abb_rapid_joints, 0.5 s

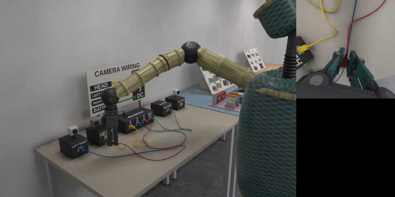R joints 114 1 60 82 -60 -66 20, 749 209 911, 1 1 -100, -75 66 0, 17. Torso joints 576. Base. Camera -121 969 1485, 61 -73 -30, -77 -63 -3
MoveAbsJ [113.7,1.0,59.7,82.3,-60.0,-65.8,19.9], vmax, fine, tool0;
g_MoveTo 16.9;
Set_torso [575.9];
Set_base [0.0,0.0,0.0];

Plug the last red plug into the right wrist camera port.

MoveAbsJ [119.2,14.7,56.0,93.5,-60.1,-65.2,24.3], vmax, fine, tool0;
g_MoveTo 0.2;
